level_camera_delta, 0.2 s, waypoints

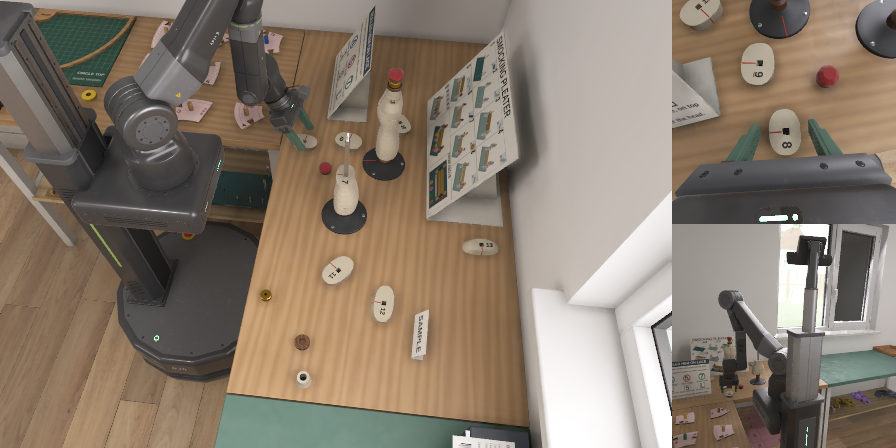R -73 1062 969, 45 88 -12, -27 0 -96, 68. Base. Camera 1096, 1 84 54, 100 -1 0

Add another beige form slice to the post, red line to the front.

R500513500500500500500 B500500500
